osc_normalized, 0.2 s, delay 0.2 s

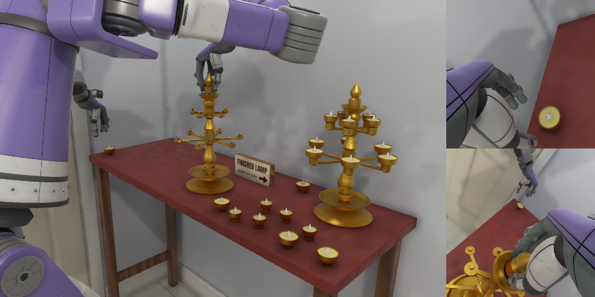R 470 -83 302, 0 -1 -100, 12 99 -1, 19, tips 14 30 124, 24 64 125, 6 64 125, -10 42 57. L 506 426 99, 4 2 -100, -92 -40 -4, 46, tips 15 -16 125, 24 -78 125, 6 -77 125, -10 -40 66. Base. Camera -406 -649 431, 82 49 -29, 51 -86 1

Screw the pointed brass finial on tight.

[-0.001, -0.002, -0.001, -0.005, -0.010, -0.596, 0.91, 0.000, 0.000, 0.000, 0.000, 0.000, 0.000, 0.000, 0.000, 0.000, 0.000, 0.000, 0.000, 0.000, 0.000, 0.000, 0.000, 0.000, 0.000, 0.04, 0.000, 0.000, 0.000, 0.000, 0.000, 0.000, 0.000, 0.000, 0.000, 0.000, 0.000, 0.000, 0.000, 0.000, 0.000]
